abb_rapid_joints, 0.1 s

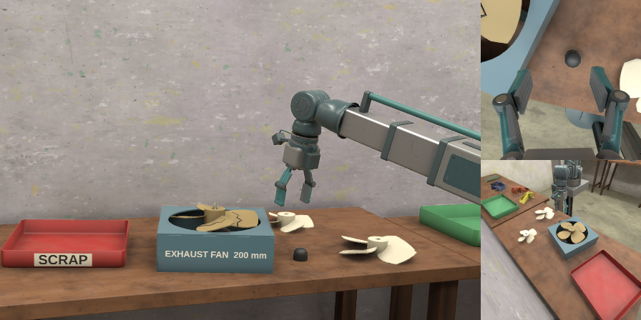R joints 60 104 93 95 -1 -94 -166, 383 -581 146, 7 -16 -98, -96 -27 -2, 66. Torso joints 565. Base. Camera 1110 935 524, -36 -92 -17, -93 36 4
MoveAbsJ [59.8,103.8,93.5,95.3,-1.3,-93.8,-165.7], vmax, fine, tool0;
g_MoveTo 66.0;
Set_torso [565.1];
Set_base [0.0,0.0,0.0];

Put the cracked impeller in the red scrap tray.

MoveAbsJ [56.1,103.9,106.4,108.2,-3.3,-86.6,-165.2], vmax, fine, tool0;
Set_base [-0.1,0.0,0.0];
